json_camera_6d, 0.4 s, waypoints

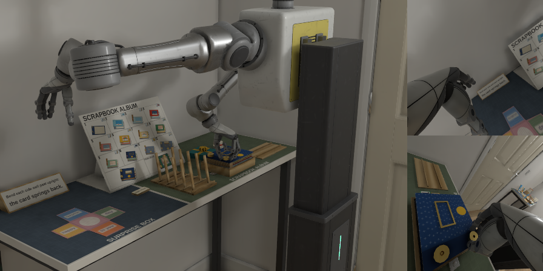R 88 81 2134, -1 96 28, 100 0 1, 20, tips 15 32 134, 25 69 135, 6 69 135, -11 43 71. L -438 -54 1661, -1 96 29, 79 18 -59, 104, tips 9 10 133, 25 -112 135, 6 -113 135, -11 -113 131. Base. Camera 766, 0 -96 -29
{"right": {"position": [0.088, 0.081, 2.134], "rotation": [-0.006, -0.283, 0.959, 1.000, 0.005, 0.007], "gripper": 0.020, "thumb": [0.015, 0.032, 0.134], "index": [0.025, 0.069, 0.135], "middle": [0.006, 0.069, 0.135], "ring": [-0.011, 0.043, 0.071]}, "left": {"position": [-0.438, -0.054, 1.661], "rotation": [0.618, -0.223, 0.754, 0.786, 0.183, -0.590], "gripper": 0.104, "thumb": [0.009, 0.010, 0.133], "index": [0.025, -0.112, 0.135], "middle": [0.006, -0.113, 0.135], "ring": [-0.011, -0.113, 0.131]}, "base": [0.000, 0.000, 0.000]}

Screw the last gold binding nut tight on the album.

{"right": {"position": [0.087, 0.081, 2.134], "rotation": [0.421, -0.263, 0.868, 0.907, 0.126, -0.402], "gripper": 0.002, "thumb": [0.018, 0.054, 0.127], "index": [0.024, 0.059, 0.132], "middle": [0.007, 0.058, 0.131], "ring": [-0.011, 0.043, 0.066]}, "left": {"position": [-0.438, -0.055, 1.662], "rotation": [0.616, -0.225, 0.755, 0.788, 0.179, -0.589], "gripper": 0.104, "thumb": [0.009, 0.010, 0.133], "index": [0.025, -0.112, 0.135], "middle": [0.006, -0.113, 0.135], "ring": [-0.011, -0.113, 0.131]}, "base": [-0.001, 0.000, 0.000]}
